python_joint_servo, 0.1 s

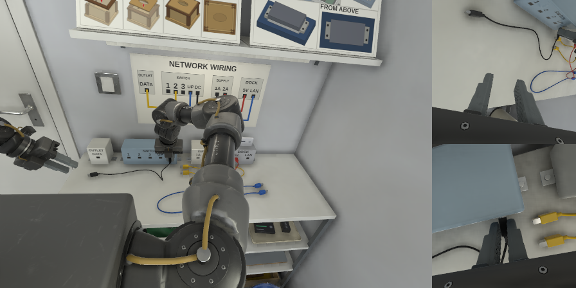R joints 96 16 -114 75 -60 -5 -30, 677 -172 56, 33 0 -95, -1 -100 0, 11. L joints 113 43 -124 124 -29 -5 -8, 504 141 157, 28 -55 -79, 0 -82 58, 31. Torso joints 686. Base. Camera -46 -238 654, 81 -15 -57, -11 -99 11
right.servo_j([1.678, 0.287, -1.988, 1.309, -1.054, -0.089, -0.520])
right.gripper.move(0.011)
left.servo_j([1.980, 0.748, -2.166, 2.166, -0.507, -0.084, -0.133])
left.gripper.move(0.031)
torso.move(0.686)
base.move(0.000, 0.000, 0.000)

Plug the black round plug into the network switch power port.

right.servo_j([1.673, 0.277, -1.992, 1.274, -1.038, -0.090, -0.539])
right.gripper.move(0.000)
left.servo_j([1.978, 0.746, -2.166, 2.160, -0.506, -0.080, -0.135])
